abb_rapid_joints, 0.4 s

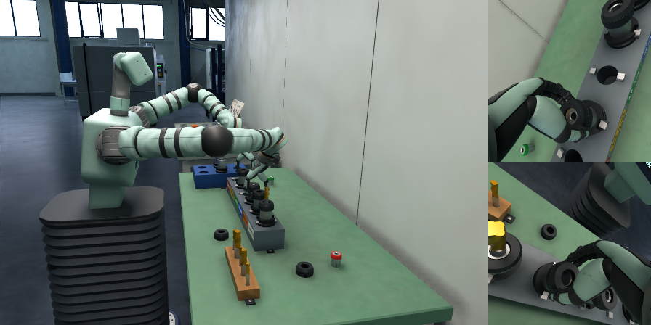R joints 95 50 -84 76 154 -112 -81, 527 -177 143, 24 -9 -97, -91 32 -26, 44, tips 14 11 105, 20 67 105, 5 68 105. L joints 115 53 -111 101 106 -52 60, 527 107 141, -23 12 -97, -88 41 26, 43, tips 14 -11 105, 20 -67 105, 5 -68 105. Torso joints 223. Camera 240 -1313 576, 19 95 -26, 98 -20 1
T_ROB_R: MoveAbsJ [95.0,49.9,-84.1,75.6,154.3,-111.6,-80.6], vmax, fine, tool0;
T_ROB_R: g_MoveTo 43.8;
T_ROB_R: Set_thumb [13.5,11.3,104.7];
T_ROB_R: Set_index [20.4,67.3,105.2];
T_ROB_R: Set_middle [5.4,68.1,104.9];
T_ROB_L: MoveAbsJ [115.3,52.7,-111.3,100.7,105.6,-52.5,60.5], vmax, fine, tool0;
T_ROB_L: g_MoveTo 43.3;
T_ROB_L: Set_thumb [14.0,-11.4,104.8];
T_ROB_L: Set_index [20.4,-66.9,105.1];
T_ROB_L: Set_middle [4.7,-67.8,104.8];
Set_torso [222.9];

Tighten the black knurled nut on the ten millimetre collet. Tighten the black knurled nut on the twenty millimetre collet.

T_ROB_R: MoveAbsJ [96.0,57.9,-88.1,83.6,145.4,-82.6,-47.8], vmax, fine, tool0;
T_ROB_R: g_MoveTo 30.4;
T_ROB_R: Set_thumb [12.7,21.8,102.7];
T_ROB_R: Set_index [19.4,61.5,104.3];
T_ROB_R: Set_middle [5.5,62.2,104.1];
T_ROB_L: MoveAbsJ [100.5,53.4,-92.2,90.0,128.9,-64.6,-9.1], vmax, fine, tool0;
T_ROB_L: g_MoveTo 30.3;
T_ROB_L: Set_thumb [10.8,-22.7,102.7];
T_ROB_L: Set_index [19.3,-62.1,104.2];
T_ROB_L: Set_middle [5.0,-62.0,104.0];
